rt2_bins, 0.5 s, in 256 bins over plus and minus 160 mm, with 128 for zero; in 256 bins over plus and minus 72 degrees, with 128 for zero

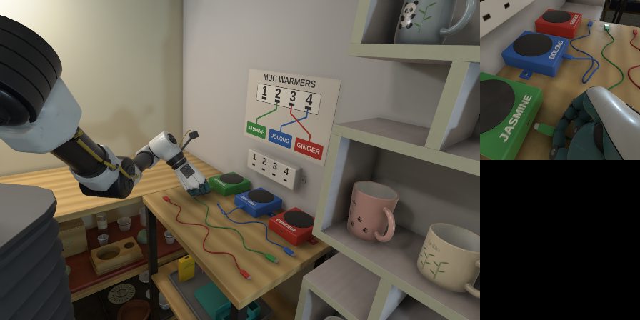R 583 -364 13, 44 -32 -84, -75 -64 -14, 0, tips 18 39 107, 19 51 108, 7 46 62, -10 43 56, -22 42 51. Base. Camera -296 -460 472, 94 -2 -35, 1 -100 8

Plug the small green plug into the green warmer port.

0 132 122 129 130 130 127 254 128 128 128 128 128 128 128 128 128 128 128 128 128 128 128 128 128 128
